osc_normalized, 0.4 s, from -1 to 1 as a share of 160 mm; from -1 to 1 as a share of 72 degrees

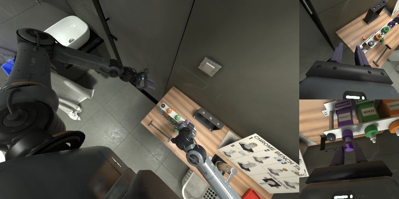R 424 -99 1081, 62 -1 -79, 2 100 0, 33. L 469 239 1114, 47 -57 -67, -77 -64 0, 38. Base. Camera 200 34 1814, 24 21 -95, 66 -76 0

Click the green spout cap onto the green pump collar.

[-0.017, 0.001, 0.038, 0.000, 0.000, 0.000, 0.23, -0.025, -0.030, -0.012, 0.000, 0.000, 0.014, -0.18, 0.000, 0.000, 0.000]
